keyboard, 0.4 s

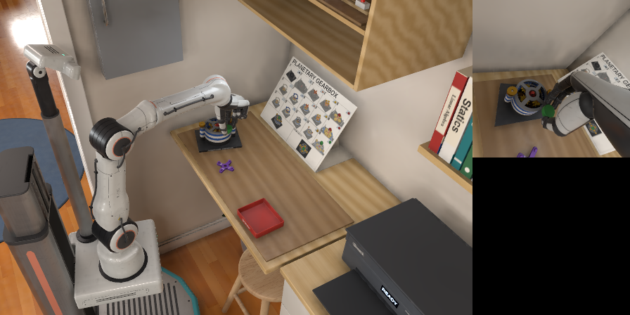R -24 1123 1442, 1 100 0, 40 0 92, 29, tips 21 40 177, 34 90 178, 9 90 178, -14 61 79, -31 59 72. Base. Camera 1245, 1 67 75, 100 -1 0

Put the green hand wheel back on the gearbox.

> a37 r3 w53 q3 x15
